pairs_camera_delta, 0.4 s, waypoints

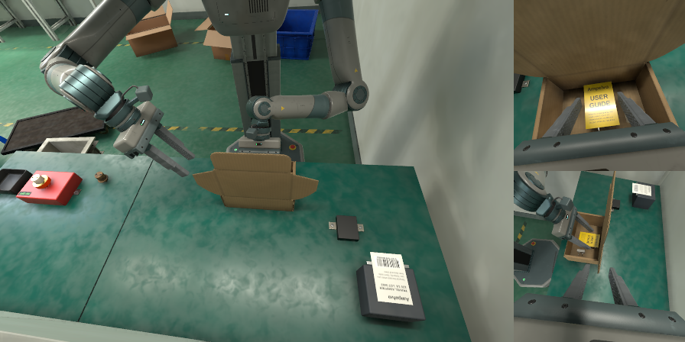R -189 -20 623, 54 54 65, -11 81 -58, 46. L 10 54 792, 1 95 31, -99 -4 14, 86. Base. Camera 1521, -8 -58 -81

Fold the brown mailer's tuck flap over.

R: position x=+0 y=+0 z=+0 rotation rx=-0.3 ry=-0.1 rz=+0.1 grip=+1 | L: position x=-4 y=-23 z=-32 rotation rx=-0.8 ry=-0.2 rz=+0.5 | base forward=+0 left=+0 turn_left=+0.0
